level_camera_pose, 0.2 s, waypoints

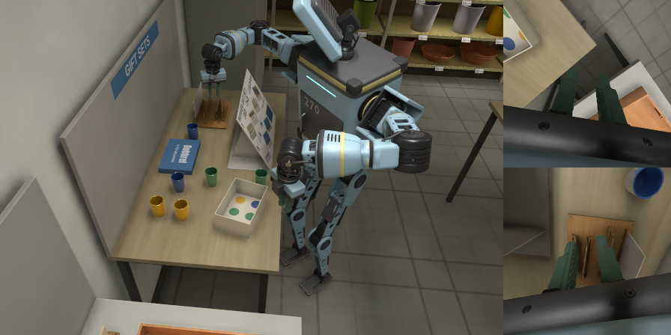R -159 946 1556, 0 100 -1, -97 0 -26, 24. L 120 869 788, 1 100 0, 51 0 -86, 24. Base. Camera 1162, 1 67 74, 100 -2 0
R460736639500600499403500474024 L530717447501600500551500414024 B500500500

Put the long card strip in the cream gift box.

R459743651500600499400500494024
